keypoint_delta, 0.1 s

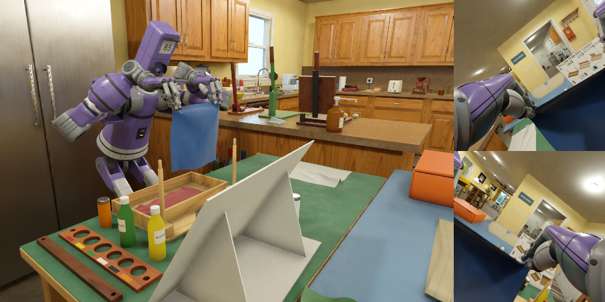R -165 116 988, 43 84 -33, 66 -55 -51, 0, tips 13 40 125, 25 49 125, 6 51 126, -11 43 56. L -37 116 1154, 43 84 -33, -66 54 52, 0, tips 14 -40 126, 24 -47 125, 7 -49 126, -10 -43 56. Base. Camera 424, 0 26 97, 100 -1 0

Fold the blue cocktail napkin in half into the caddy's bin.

R495499495499501500499501500t503515495i497493497m499493497r500500500 L495500496501500499501499499t502482494i497506498m499508496r500501500 B500500500
